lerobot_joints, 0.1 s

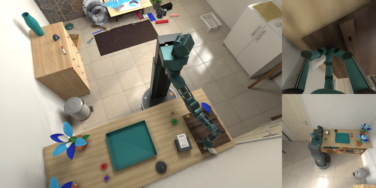R joints -23 64 36 -31 -76 -108, 696 221 31, 11 17 -98, -73 69 4, 7, tips 0 -17 154, 8 5 153, -8 5 153. Torso joints 518. Base. Camera 731 -372 1478, -40 6 -92, 16 99 -1
{"j1.pos": -23.1, "j2.pos": 64.4, "j3.pos": 36.2, "j4.pos": -31.2, "j5.pos": -76.3, "j6.pos": -108.3, "grip.pos": 5, "thumb_x.pos": 0.0, "thumb_y.pos": -17.0, "thumb_z.pos": 153.8, "index_x.pos": 8.2, "index_y.pos": 4.7, "index_z.pos": 153.1, "middle_x.pos": -8.0, "middle_y.pos": 4.6, "middle_z.pos": 152.8, "t1.pos": 518.3, "forward.pos": 0.0, "left.pos": 0.0, "turn_left.pos": 0.0}

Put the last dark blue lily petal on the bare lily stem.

{"j1.pos": -23.1, "j2.pos": 64.4, "j3.pos": 36.2, "j4.pos": -31.2, "j5.pos": -76.3, "j6.pos": -108.4, "grip.pos": 0, "thumb_x.pos": 0.0, "thumb_y.pos": -7.0, "thumb_z.pos": 149.4, "index_x.pos": 6.0, "index_y.pos": 3.6, "index_z.pos": 151.5, "middle_x.pos": -5.5, "middle_y.pos": 3.1, "middle_z.pos": 151.3, "t1.pos": 518.3, "forward.pos": 0.0, "left.pos": 0.0, "turn_left.pos": 0.0}
